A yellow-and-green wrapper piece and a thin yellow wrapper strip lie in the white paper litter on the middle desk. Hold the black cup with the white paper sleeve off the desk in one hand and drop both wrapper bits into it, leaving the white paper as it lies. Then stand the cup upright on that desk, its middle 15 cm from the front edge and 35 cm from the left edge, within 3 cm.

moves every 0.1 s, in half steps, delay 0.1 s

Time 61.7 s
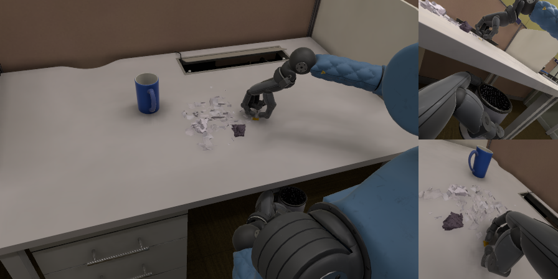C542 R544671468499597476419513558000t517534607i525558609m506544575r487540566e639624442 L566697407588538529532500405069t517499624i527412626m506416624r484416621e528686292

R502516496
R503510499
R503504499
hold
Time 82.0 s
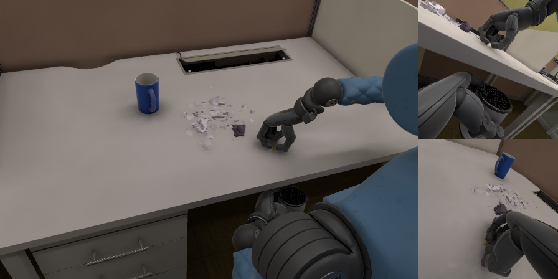C542 R553673435499597476419513557000t517535607i525558609m506544574r487540566e652624443 L566697407588538529532500405069t517499624i527411626m506416625r484416621e528686292

Rt500500501i500501501m500500501r500500501
Rt500499501m500500501r500500501
Rt500501501i500500502
Rt500504500i500497501
hold
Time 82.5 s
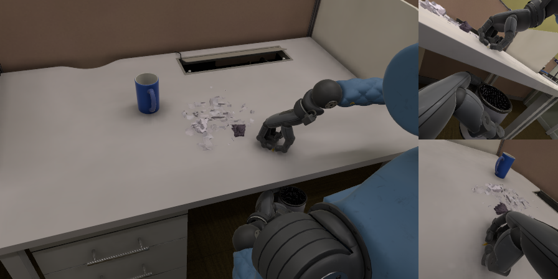C542 R553674435498597476419512557000t518536607i525556608m506544575r487540567e652625442 L566697407588538529532500405069t517499624i527411626m506416625r484416621e528686292

Rt500504500i500496501
Rt500503500i500497501
Rt500503500i500496500
Rt500504500i500496499
Ri500496499
Rt500504500
Rt500504500
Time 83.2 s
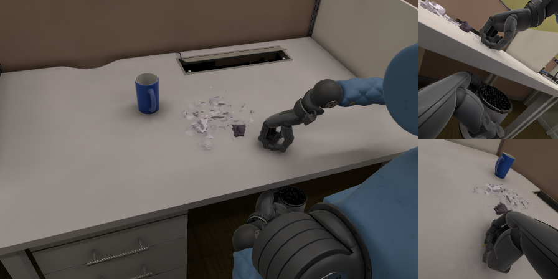C542 R553673435498597476419512557000t517540608i524550609m506544575r487540567e652625442 L566697407588538529532500405069t517499624i527411626m506416625r484416621e528686292

hold
Rt500505500
Rt500500499i500499499
Rt501503498i500496498m500500499r500500499
Rt501505497i500494496m500500497r500500497
Rt501507497i499493496
R504504495m500500497r500500497
R508504486m500500497r500500497
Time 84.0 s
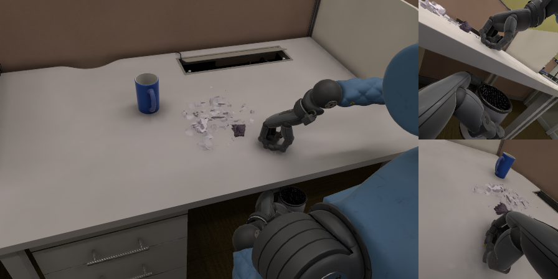C542 R553674435498597476419512557000t517540607i524550608m506544573r487540565e652625442 L566697407588538529532500405069t517499624i527411626m506416625r484416621e528686292

R514504474m500500497r500500497
R524504456m500500497r500500497
R529504445m500500497r500500497
R531504442m500500497
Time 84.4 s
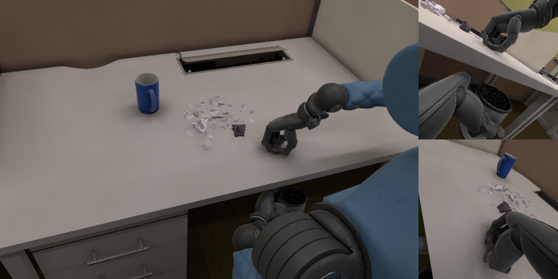C542 R556674430498597477419512557000t516541607i524549608m506544569r487540561e654625442 L566697407588538529532500405069t517499624i527411626m506416625r484416621e528686292

R529504441m500500497r500501497
R527504446m500500497
R522504453
R518504460m500501498r500501499
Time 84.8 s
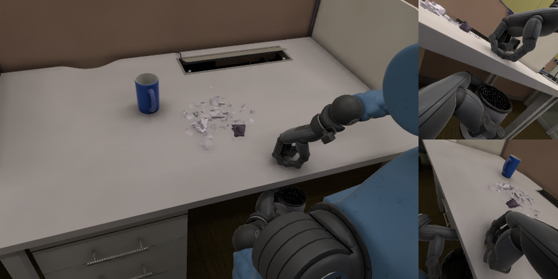C542 R561674419498597477419512558000t516541607i524549608m506544565r487541557e657627442 L566697407588538529532500405069t517499624i527411626m506416625r484416621e528686292

R515504463
R513504466r500501499
R512504468
R511504472
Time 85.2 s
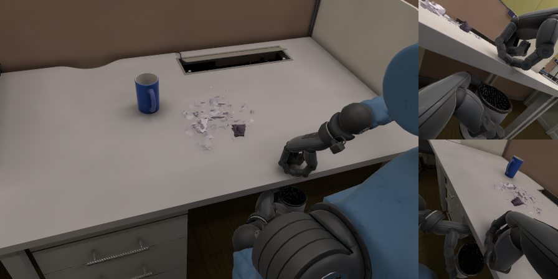C542 R564674411498597477419512558000t516541607i524549608m506545563r486542556e657628441 L566697407588538529532500405069t517499624i527411626m506416625r484416621e528686292

R510504474i500495497
R507504481t502502499i500499498m500499502r500499503 Lt499489501m500509499r499501500
Rt502495500i501506500m500498507r500499505
Rt501491501i501511501m500500508r500497507
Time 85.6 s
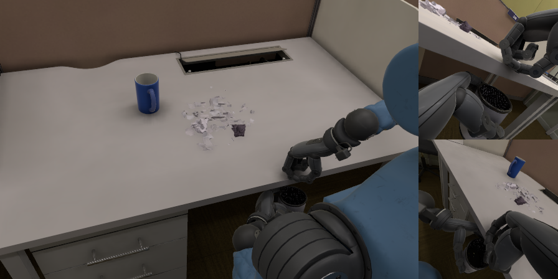C542 R566674407498597476419512558000t516541607i524550608m506545564r487542557e656629441 L566697407588538529532500405069t517499624i527411626m506416625r484416621e528686292

Rt500492501i501511501m500501507r500498507
Ri501511502m500500506r500500506
Ri501508502r500501503
Ri500507502
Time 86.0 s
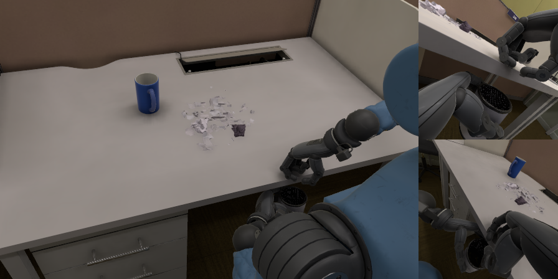C542 R566674406498597476419512557003t517533608i525559607m506544573r487540565e656629441 L567697407588538529532500405069t516499624i527411626m506416625r484416621e528686292

hold
hold
R502500501i500504503
R503488499
R500474500i500503503
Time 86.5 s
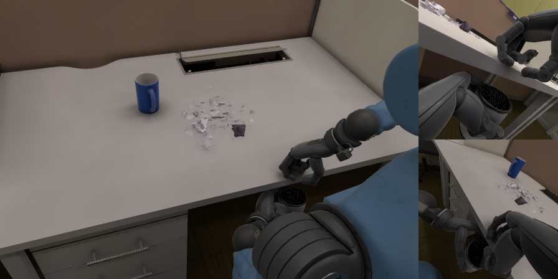C542 R566673406498597476419512557005t517532608i525563609m506543575r487540566e657629441 L566697407588538529532500405069t516499624i527411626m506416625r484416621e528686292

R500464500
R501466498i500497499
R501478498i500496498
Lt501490500r499501500
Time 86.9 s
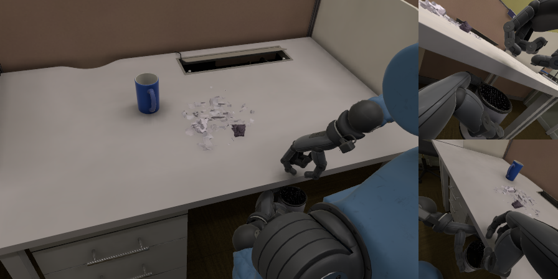C542 R566667406498597476419513557006t517532608i525564610m506543575r487540566e656625442 L566697407588538529532500405069t516499624i527411626m506416625r484416621e528686292

hold
hold
R498496505t501501500i500497500 L502498481
R494494517503502499500t500503500i499495500 L502498461
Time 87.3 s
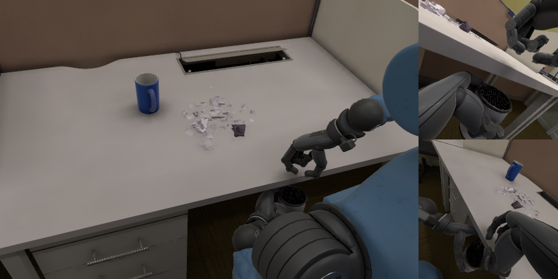C542 R566667407499597476419513557004t517532608i525562609m506543575r487540566e655625442 L567697407588538529532500405069t517499624i527411626m506416625r484416621e528686292

R491492529505504498500 L502496444
R489490539505504498500t500504500i500495500 L497492430
R486488549506506501500i499495500 L481476427500504500500
R484488559507508499500t500504500i499495500 L459460435500506500500
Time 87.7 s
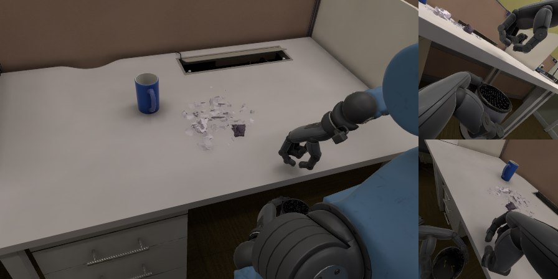C542 R564665414499598479421512560000t517535608i525556609m506543575r487540566e655623443 L566696393588538529532500405069t517499623i527411626m506416625r484416621e526682281

R482488564507508499500t500504500i500496500 L438446454500508500500
R479488565509508500500t500504500 L426436469501512498500e409466487
R480490568510508498500t500502499e489482504 L421432475501512498500
R480492568510508498500t501503498i500497498m500500499 L420432479500510500500
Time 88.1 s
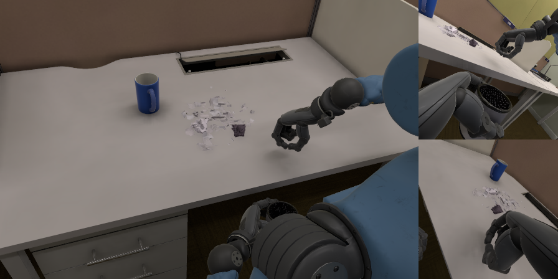C542 R559663429499599485425509565000t517539608i524551609m506543575r487540566e654620443 L552684384590538523525500403069t517499623i527411626m506416625r484416621e510674272

R481494566509508500500t501505497i500494497m500500497r500500497 L420432479500512500500
R481496566509508500500t501504497i500495497 L420432477501512498500
R482498569509508500500t501502499i500498499m500500497r500500497 L422430478501510498500e449456496
R480498568509508500500t501502499m500500497r500500497 L422430478501510498500e461466500
